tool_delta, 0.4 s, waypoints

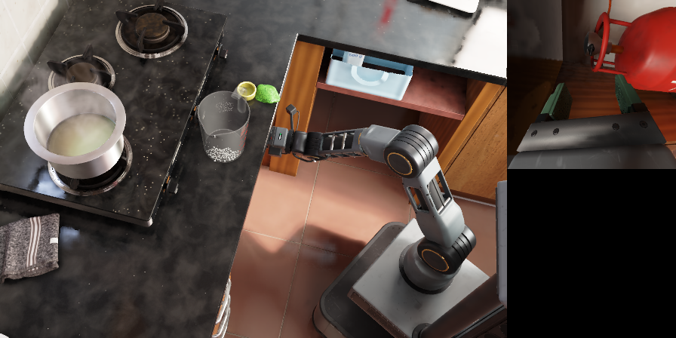R 53 1345 883, -97 10 24, 18 92 34, 72. Base. Camera 2022, 4 87 50, 100 -4 0

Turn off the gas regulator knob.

R500500497500500499522 B500500500
